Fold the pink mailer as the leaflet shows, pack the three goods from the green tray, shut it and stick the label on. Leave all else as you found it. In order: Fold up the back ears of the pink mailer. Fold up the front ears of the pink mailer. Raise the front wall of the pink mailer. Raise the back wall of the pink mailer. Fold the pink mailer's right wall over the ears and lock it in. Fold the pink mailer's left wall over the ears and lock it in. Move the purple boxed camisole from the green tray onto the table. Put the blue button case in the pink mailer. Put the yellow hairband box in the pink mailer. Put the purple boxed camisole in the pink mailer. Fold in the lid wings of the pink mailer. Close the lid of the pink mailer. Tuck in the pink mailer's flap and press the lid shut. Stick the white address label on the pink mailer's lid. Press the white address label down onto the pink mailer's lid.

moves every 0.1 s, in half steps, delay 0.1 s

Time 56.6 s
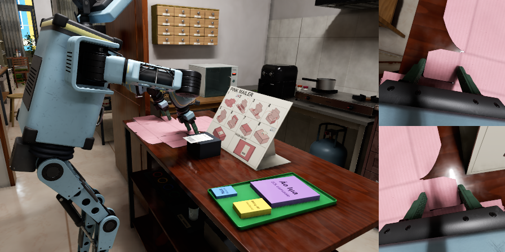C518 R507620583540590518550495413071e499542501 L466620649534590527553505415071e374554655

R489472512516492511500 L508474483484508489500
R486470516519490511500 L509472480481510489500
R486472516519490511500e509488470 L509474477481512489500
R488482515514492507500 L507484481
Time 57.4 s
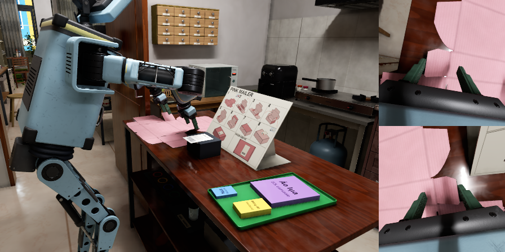C518 R505613584531590532555510417071e501539494 L466612647542590513547490412071e368552658

R484488520515492512500 L511492476485508491500
R476476532524488515500 L518480462474514486500
R472476542523488514500 L523478454475514487500e497498502
R472480545518490510480 L527482454482510490480e509498499
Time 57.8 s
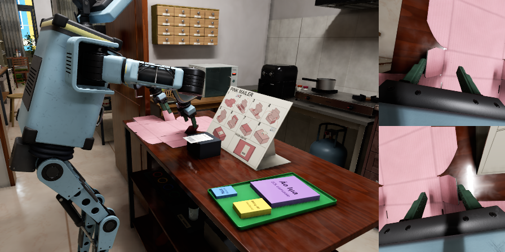C518 R502609588523588543558523422070e501540492 L469609642548588500540478411070e367552658

R466496551518490510500 L532496446484510489500e516510492
R467510555519490511500 L533512445481510489500
R469524551519490511500 L531526449481510489500
R473534543518490512500 L527536457484510489500
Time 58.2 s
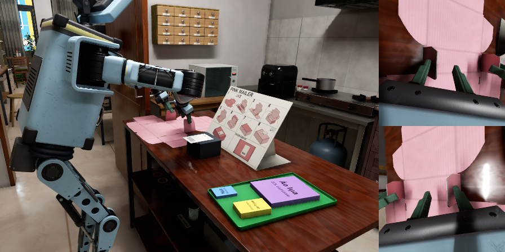C518 R495609600513582555562537430050e499545496 L475609631554583485532464412050e371556656

R480538532513492508500 L518540469487506492500
R488536522507496503500e489522516 L513536480
R493524512e495510510 L505522490
Re498504504
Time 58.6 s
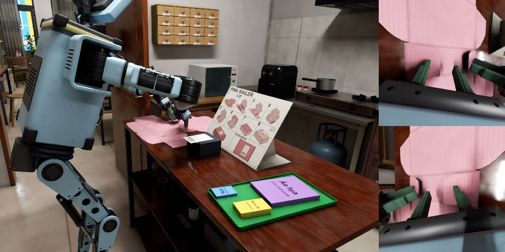C518 R491617606507579562563545436050e497550499 L479616625557579478527456414050e372561653

R499502498501500502500 L499506498498502501500
hold
hold
R512486485484508489500 L491488515515490509500
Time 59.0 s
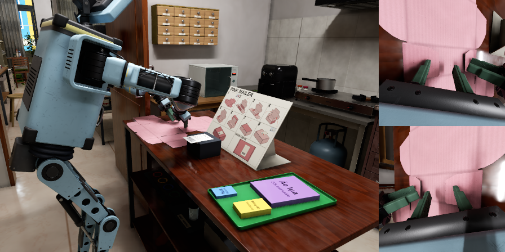C518 R491617606506578562563545437050e497551498 L479617625557579477526456414050e372561653

R523468466466518481500 L481470534532482520500
R524464453460522476500e504446528 L468466547540478524500
R514480441459522477500e502452529 L455476541538478525500
R495488429463518483500e504464517 L435486528532480524500
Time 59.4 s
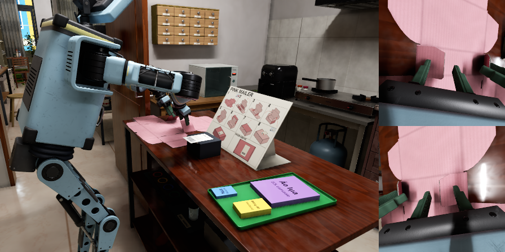C518 R495611598524588541559521422050e498541503 L474612631547588502541480411050e375554655

R473492418468514492496e504476500 L416490514522486524496e479476516
R452492414475510502500e509484480 L402490496509492521500e461478521
R438496412483506511508e509492466 L392496484496496519506e445484521
R429502413488502518500e511500455 L389504476489498519500e436492520
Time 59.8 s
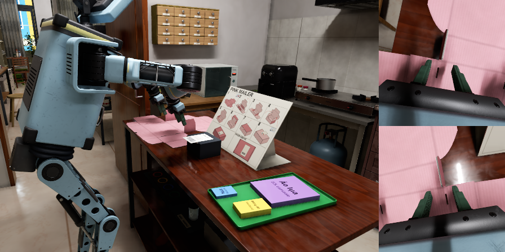C518 R487610581530593520552502414047e500538500 L455610633532593518551499414048e367550659

R426500415491500520508e510502453 L392502472488500518508e433490517
R423506414490498521500e507508452 L389506469485502517500
R422504417491498523508e506508453 L389504469483502518508
R422504417492500522500e504508455 L391504468483502518500
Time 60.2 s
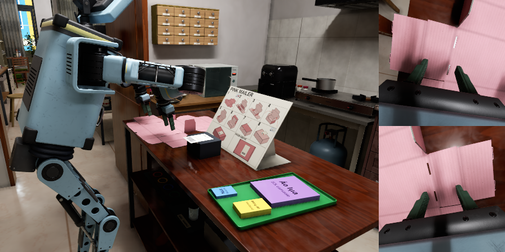C518 R472610563516598514552504414069e502539489 L432610628520598509551497414069e353548662

R427504421493500519500 L397504469485500517500
R456502450494500513500 L435502480489500509500
R485500484
hold
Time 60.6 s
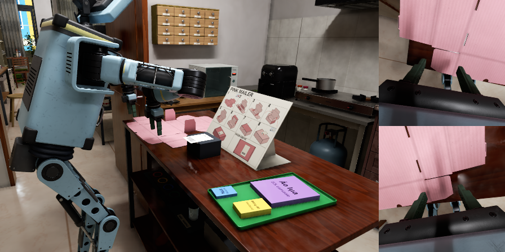C518 R459611550505599510551506414070e502541483 L415610623511599500551495414070e343546663

hold
L500500500
hold
R500516500 L498514501
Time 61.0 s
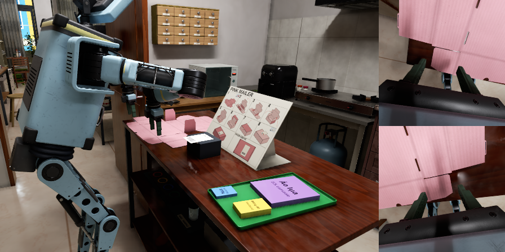C518 R460611550505599510551506414070e502540483 L415611623511599500551494414070e343546663

R502542499 L497540502
R502554499 L495554503
R499548498 L498548504
R500536500 L499536503
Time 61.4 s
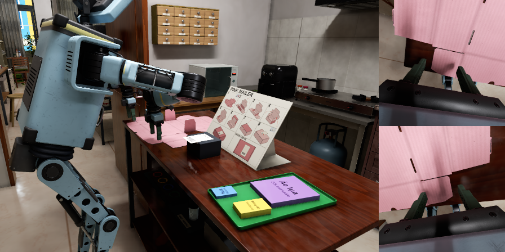C518 R460619550504599510551506414070e501546484 L414619624511599500551494414070e342550662

R502528499 L498528501
R502518499e499504503 L499518498
R499510498
hold
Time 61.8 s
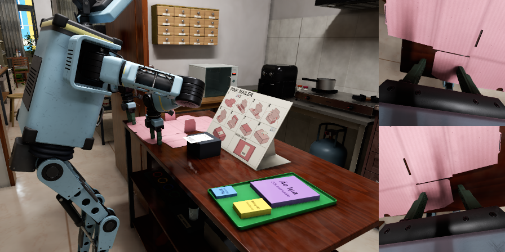C518 R460623550505599510551506414070e500547484 L414623624511599501551495414070e343552661

L500508500498500501500
hold
hold
R498504501 L501504497
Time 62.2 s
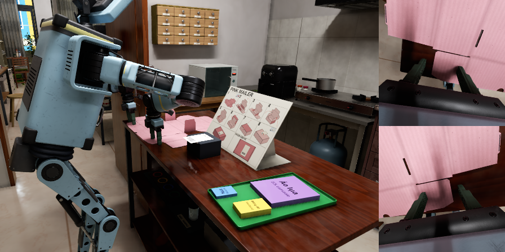C518 R460623550506599509551505414070e500547485 L414623624510599501551496414070e343552661

R496502505 L504502495
R489502516 L511502484
R482502528 L518502472
R486502523 L514502477
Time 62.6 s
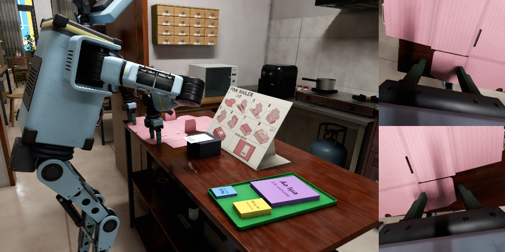C518 R458623552505599509551505414071e500548488 L416623621510599501551496414070e346553661

hold
hold
R498500508 L506502494
R500500512503498501500 L507502496
R500500512499498498500 L508500495504500502500e519498500
